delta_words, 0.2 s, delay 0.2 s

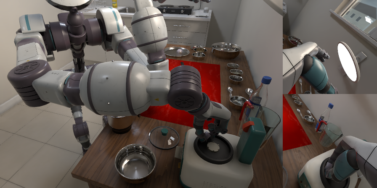R 211 448 424, 3 100 1, 97 -3 25, 5, tips 21 40 153, 23 77 155, 8 55 89. L 238 81 812, 80 23 -56, -57 0 -82, 119, tips 21 13 152, 30 -130 154, 6 -130 154. Camera 595, -1 55 83, 100 2 0

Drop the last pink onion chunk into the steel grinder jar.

R right 2 down 3 near 3 tipnear 1 cw 5 tipleft 3 close 5t502504499i501495499m500500498 L right 0
